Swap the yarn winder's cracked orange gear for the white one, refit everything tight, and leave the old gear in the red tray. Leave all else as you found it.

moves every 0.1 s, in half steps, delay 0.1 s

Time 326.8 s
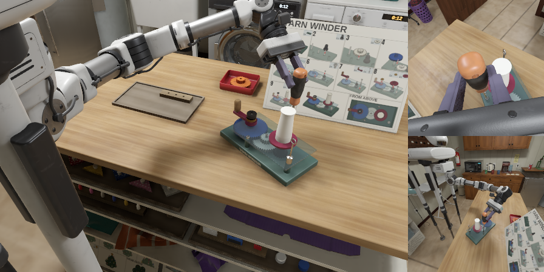C540 R565607426532558425408500461033e461592444

R499502498501512498500
hold
hold
R502502499502492499500
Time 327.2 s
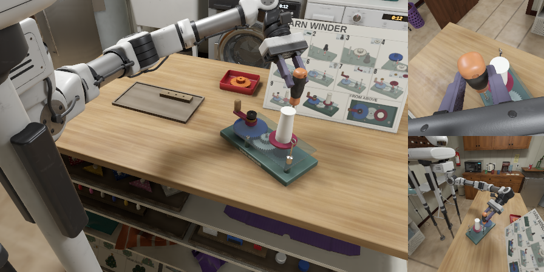C540 R565607426531558425408500462033e463591444

R502502499501480498500
R500498500501484498500
R500494500
R502482501
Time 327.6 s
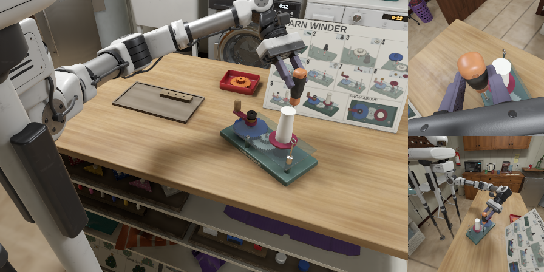C540 R565607426537558428411500454033e458593445

R501468502500496500500
R498446501500488500500
R498426499500478500500
R495406497500468500500
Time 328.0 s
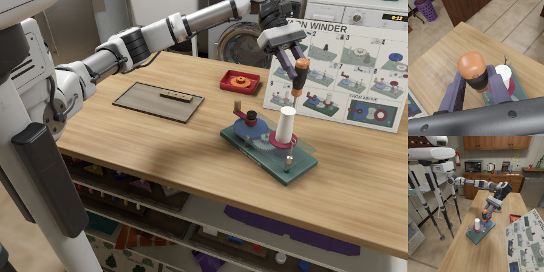C540 R565593426546559433417500444033e455588447

R491394498500464500500
R481398497499464498500
R467416492499466498500
R441450487498466501500
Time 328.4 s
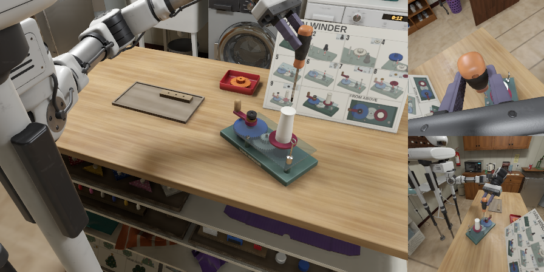C540 R559574425562558448435501424033e443577450

R416482481498466501500
R403498478500466500500
R405508478500468500500
R429538484498468501500
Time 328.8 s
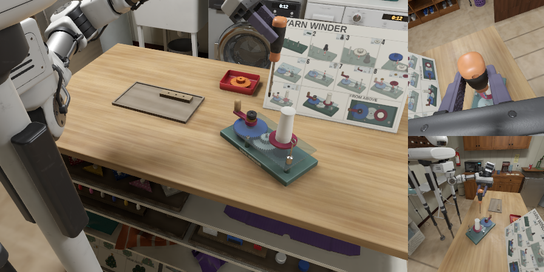C540 R542573421572558463454501411033e417575450

R456572491498468501500
R479596497500466500500
R489604499500464500500
R493590498500470500500
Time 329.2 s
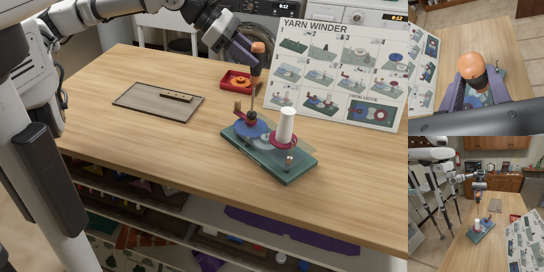C540 R536591420580558482477501403033e402575446

R496568499500478500500
R498538501498488501500
hold
hold
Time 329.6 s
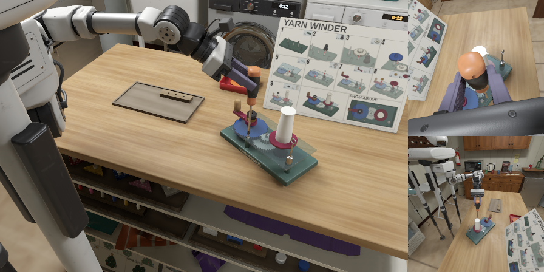C540 R535601420581557490488500401033e400576446

hold
R502512516502488501500
R505524528502480501500
R506524521500486500500
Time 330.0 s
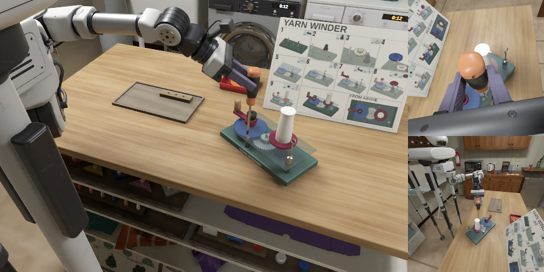C540 R536604423581558497496501400033e401575446

R502520508
R502516501500498500500
R502514499
R502510499
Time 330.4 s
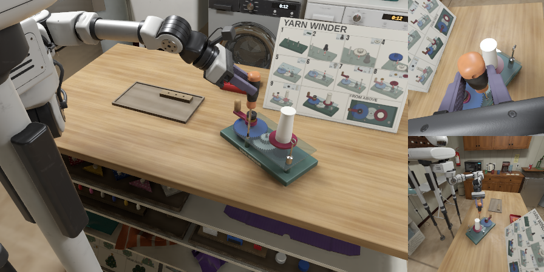C540 R536606424581558498498500400033e401578446

hold
hold
R501510502501516502500
R501510502501530502500
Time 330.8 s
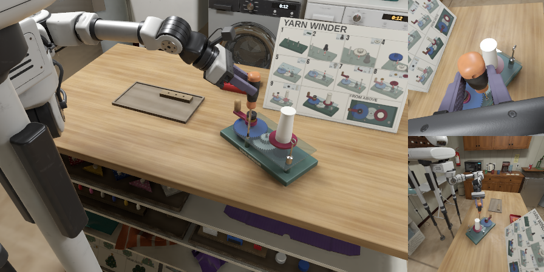C540 R536606423581558495493501400033e401577446

R501510502499534502500
R502510501501534502500
R502510499501536502500
R502510499502536501500
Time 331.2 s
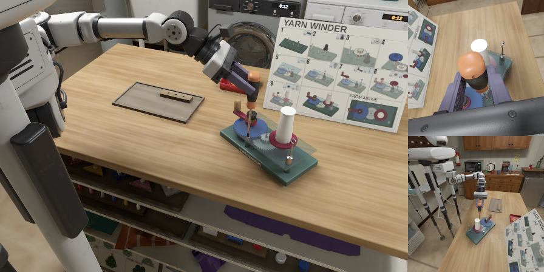C540 R536606424577558474469500405033e402582446

R502510499502536501500
R502508499502538501500
R502508499502538499500
R500508500502538499500
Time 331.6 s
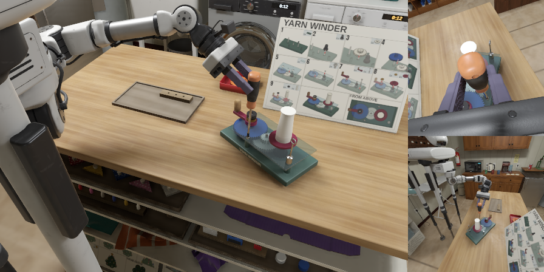C540 R536606423568558455445500416033e408590448

R499508498502538499500
R499508498502536499500
R501508498502524499500
R502508499
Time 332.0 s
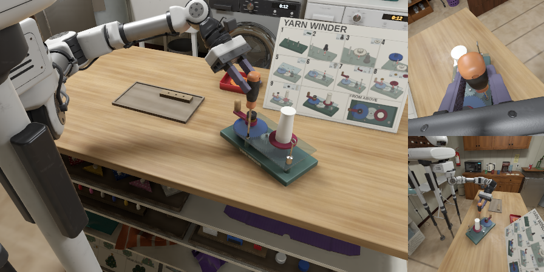C540 R536607423557558442428500430033e416593449

hold
hold
R502508499502518499500
R502506499502534499500
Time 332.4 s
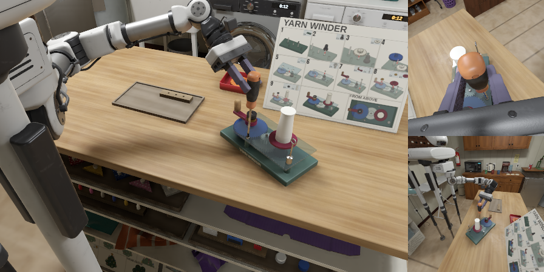C540 R536607423554558439425500433033e417594449

R502506499502540499500
R499506498501540498500
R499506498501540498500
R500506500501540498500
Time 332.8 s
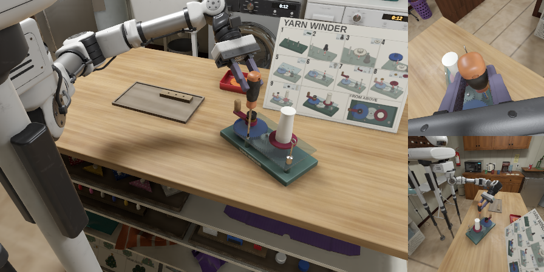C540 R536607423534558426409499458033e429593450

R500506500501528498500
hold
hold
R502506499502492499500
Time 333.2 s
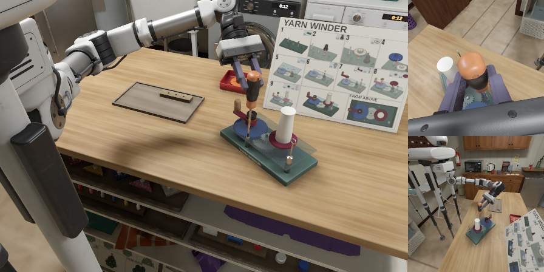C540 R536607423529558424406500465033e433593450

R502506499502482499500
R502502499502484499500
R502498499
R502486499
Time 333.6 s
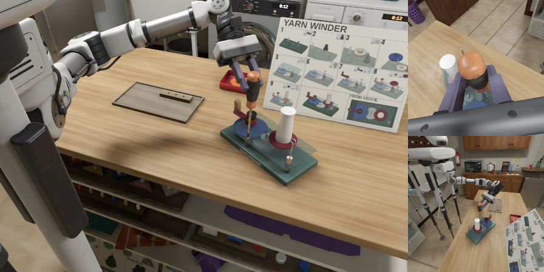C540 R536606423535558427410499456033e429593450

R498474501502496499500
R487472506507480502500
R477480514514462507500
R469490523518446512500e408444495
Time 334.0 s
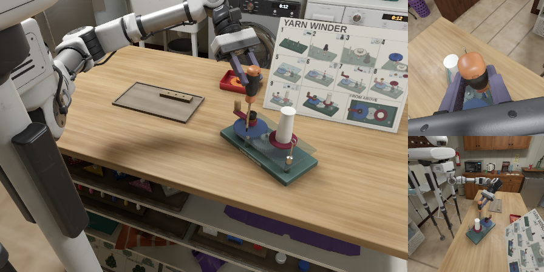C540 R534602425544563436417500443033e422588450

R463496531519436516500
R460502535516432521500
R463504539514432521500
R464506543512432524500
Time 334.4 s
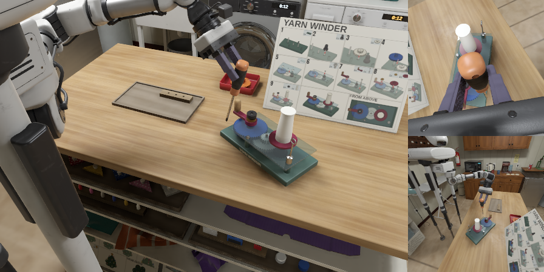C540 R525602433557578475459500409033e403571447

R462506545509432525500
R461508550505432526500
R460508554503432526500e500424477
R457510557499432527500e509454487
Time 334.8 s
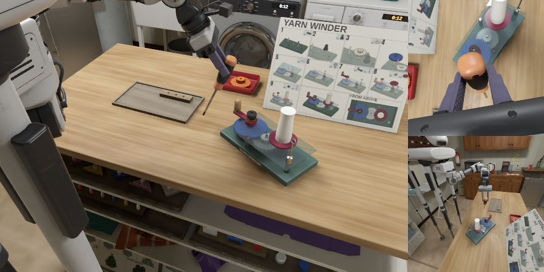C540 R518603442549587501502500400033e399551441

R456512559496432526500e514482498
R452512562493432527500e517504508
R449514565490432525500e517508510
R445518564488432524500e513494503
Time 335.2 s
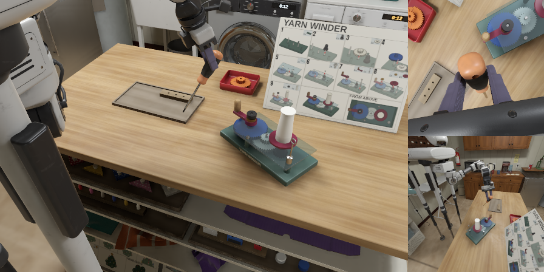C540 R508606455527595515550500413033e402549441

R440518563483432521500e512506505
R434518563480432520500e503524510
R430524562479432516500e498522507
R427526561479432514500
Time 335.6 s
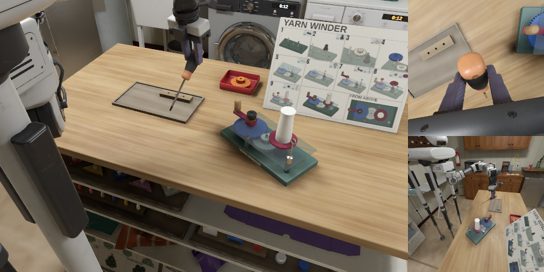C540 R494611469506599509586499448033e402552442

R424526557476432511500
R421530552475432507500
R420534548474432505500
R418538542473434501500
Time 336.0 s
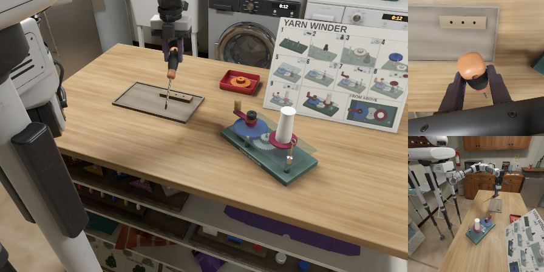C540 R475618481501599489600500503033e398556442

R419540536474434496500
R419546530476434494500
R421550523475434492500
R427558515476432488500
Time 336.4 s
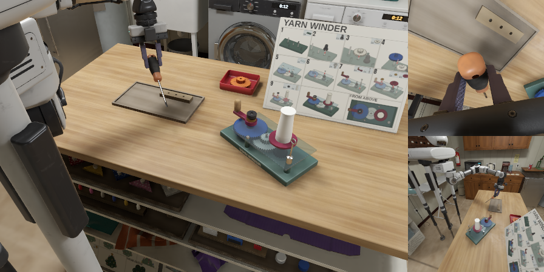C540 R458629487515595474586500550033e388564439

R434564507479432485500
R446568498481434482500
R456570489482436480500
R469562483487446483500
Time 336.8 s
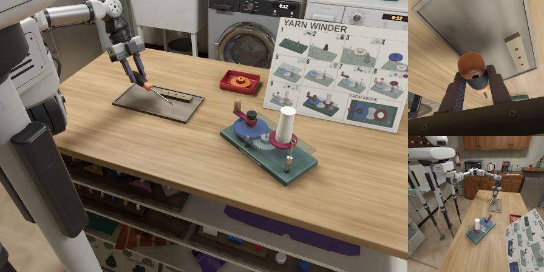C540 R447643486541588475552500585033e372576430

R481546484492460486500
R493524489496478493500
R499508496
hold
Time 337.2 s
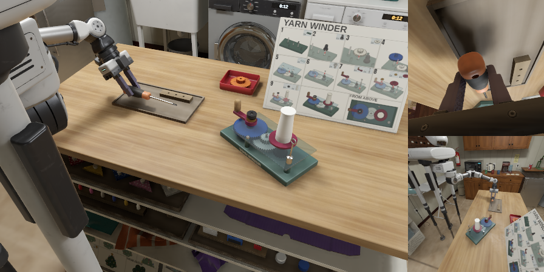C540 R445648485548585479540500592033e366581425

hold
R501512502499500498500
R501526502
R500534500499500498500
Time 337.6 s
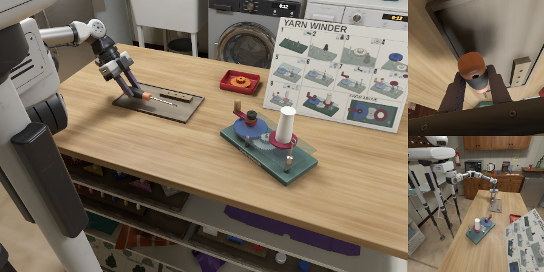C540 R445651485548585479540500592033e366583425

R500532500499500498500
R500528500
R500520500e502524499
R500510500e499516498
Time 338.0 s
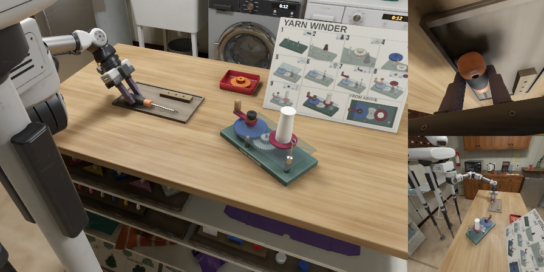C540 R445657485549584478540500592033e367587425

Re500502500
hold
hold
R500502500500500500510
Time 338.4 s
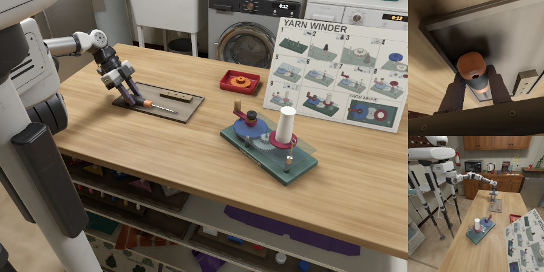C540 R445657485549584478540500592033e367587425

hold
hold
hold
hold
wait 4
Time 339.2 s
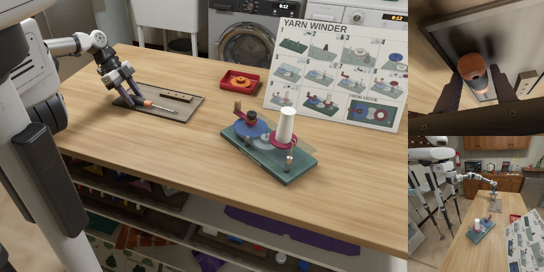C540 R445657485549584478540500592043e367587425

hold
R498472501
R498442501500500500540
R500428500500500500540
R502428499500500500540
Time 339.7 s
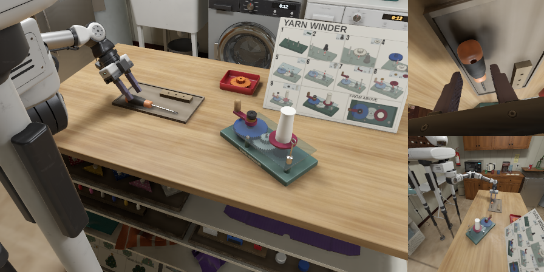C540 R445647485549584479540500592043e366582424

R500428500500500500540
R498430501500502500540
R500440500499502498536
R500454500
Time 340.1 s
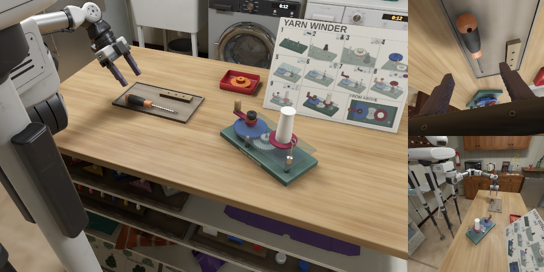C540 R445633485549584479541499591082e365574424

R500476500
R500492500
hold
hold
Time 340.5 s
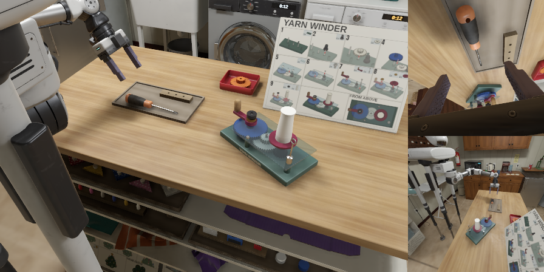C540 R445630485550584478541500591083e365573424

hold
hold
hold
hold
